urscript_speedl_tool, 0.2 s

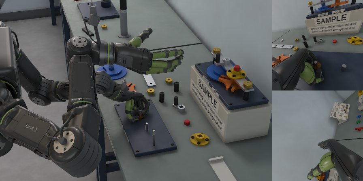R 66 545 1071, 75 -4 66, 65 21 -73, 96, tips 15 -12 123, 21 106 124, 4 106 125, -13 107 122, -28 104 102. L 8 1014 1373, 31 92 -26, -70 4 -71, 13, tips 18 -27 106, 18 -65 108, 6 -44 65, -10 -42 58, -22 -41 53. Base. Camera 1027, -1 54 84, 100 1 0

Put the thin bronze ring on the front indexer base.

speedl(in_tool([-0.001, 0.002, 0.001, 0.00, 0.00, 0.00]), a=5) # right
rq_move(0) # right
set_thumb([0.000, 0.000, 0.000]) # right
set_index([0.000, 0.000, 0.000]) # right
set_middle([0.000, 0.000, 0.000]) # right
set_ring([0.000, 0.000, 0.000]) # right
set_little([0.000, 0.000, 0.000]) # right
speedl(in_tool([0.003, -0.002, -0.004, 0.00, 0.00, 0.00]), a=5) # left
rq_move(201) # left
set_thumb([-0.001, 0.024, 0.005]) # left
set_index([-0.004, -0.033, 0.001]) # left
set_middle([0.000, 0.002, 0.010]) # left
set_ring([0.000, 0.000, 0.008]) # left
set_little([-0.001, -0.001, 0.005]) # left
set_base([0.000, 0.000, 0.00])
